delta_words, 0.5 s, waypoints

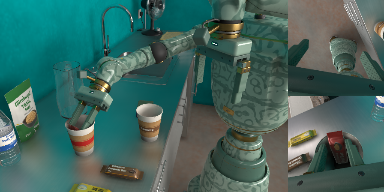R -201 418 603, -41 60 -69, -86 -1 50, 40. L 169 240 501, 0 100 0, -49 0 87, 110. Camera 526, 0 46 89, 100 0 0

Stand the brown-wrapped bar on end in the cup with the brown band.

R right 4 up 101 away 91 L left 84 down 92 near 3 tipaway 1 cw 18 tipleft 20 close 50
